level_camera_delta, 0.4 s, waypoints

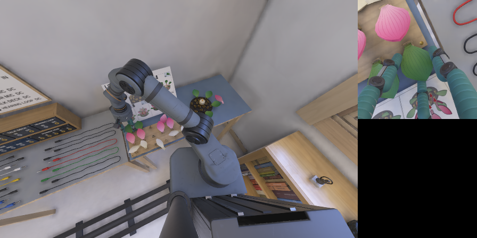R -330 718 328, -12 98 -13, -78 -17 -60, 53. Base. Head -4 61. Camera 758, 0 88 48, 100 0 0

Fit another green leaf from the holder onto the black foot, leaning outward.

R504478503500499501488 E499500
